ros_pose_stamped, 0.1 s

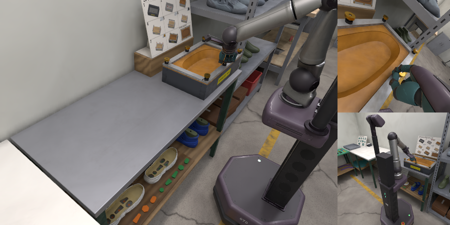R 426 33 950, 0 0 -100, 26 -97 0, 0, tips 33 78 95, 30 107 122, 5 40 64, -10 38 58, -22 38 54. Base. Camera 58 1066 1509, 42 -64 -64, -81 -59 7
pose: {position: {x: 0.4258, y: 0.0332, z: 0.9503}, orientation: {x: 0.992, y: 0.130, z: -0.001, w: 0.001}}
gripper: {position: 0.0000}
thumb: {thumb_x: 0.0330, thumb_y: 0.0781, thumb_z: 0.0948}
index: {index_x: 0.0303, index_y: 0.1066, index_z: 0.1224}
middle: {middle_x: 0.0054, middle_y: 0.0401, middle_z: 0.0642}
ring: {ring_x: -0.0096, ring_y: 0.0378, ring_z: 0.0584}
little: {little_x: -0.0222, little_y: 0.0378, little_z: 0.0544}
base: {forward: 0.0000, left: 0.0000, turn_left: 0.000}

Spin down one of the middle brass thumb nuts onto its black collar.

pose: {position: {x: 0.4235, y: 0.0155, z: 0.9507}, orientation: {x: 0.992, y: 0.129, z: 0.000, w: 0.002}}
thumb: {thumb_x: 0.0331, thumb_y: 0.0782, thumb_z: 0.0948}
index: {index_x: 0.0303, index_y: 0.1126, index_z: 0.1204}
middle: {middle_x: 0.0054, middle_y: 0.0397, middle_z: 0.0644}
ring: {ring_x: -0.0097, ring_y: 0.0378, ring_z: 0.0591}
little: {little_x: -0.0220, little_y: 0.0378, little_z: 0.0543}
base: {forward: -0.0002, left: 0.0001, turn_left: 0.000}
